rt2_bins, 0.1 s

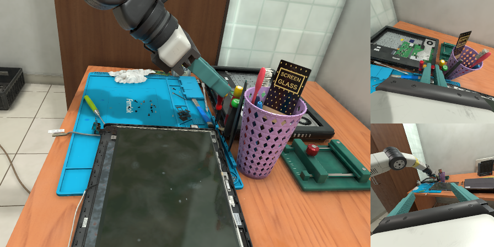R 562 -24 256, 30 95 -7, 95 -30 1, 110. L 805 686 118, 52 59 -61, 75 -66 0, 11. Camera 1042 242 343, -48 69 -54, 77 62 12

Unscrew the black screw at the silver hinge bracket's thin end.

0 128 128 128 128 128 128 0 128 128 128 127 128 113 255
